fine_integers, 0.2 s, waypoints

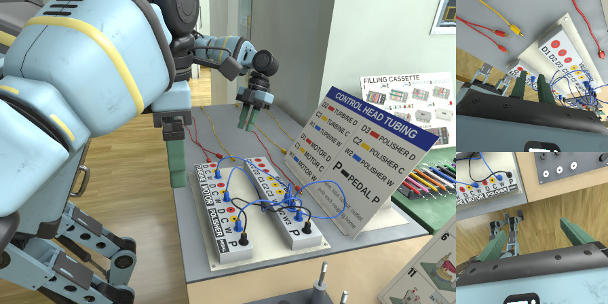R 299 -382 311, 0 0 -100, 0 -100 0, 110. L 546 67 154, -36 -23 -90, 55 -84 0, 23. Base. Camera 287 -776 525, 21 86 -47, 97 -23 1
29921,-38175,31082,-31385,12,-24,11000,54587,6722,15378,28253,8478,-6420,2343,0,0,0

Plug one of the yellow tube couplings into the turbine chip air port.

29913,-38148,31092,-31397,11,-19,11000,53747,10438,14401,25490,11552,-7600,2343,1,-2,0
